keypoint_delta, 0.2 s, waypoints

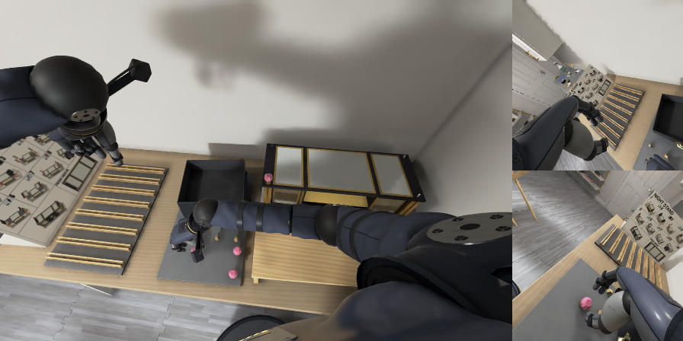R -206 734 264, 11 99 0, -99 11 1, 42, tips 15 18 124, 24 75 125, 6 75 125, -10 40 66, -21 39 60. L -296 352 315, 0 100 -1, 82 0 -57, 29, tips 15 -25 124, 24 -68 125, 7 -69 125, -10 -40 66, -21 -39 60. Base. Head -25 52. Camera 827, 0 79 62, 100 0 0

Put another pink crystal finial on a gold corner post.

R500507502500500500500500500t500501500i499500500m500499500r500501499l500500500 L500500500504500498497500503t500500500i500500500m500500500r500500500l500500500 B500500500
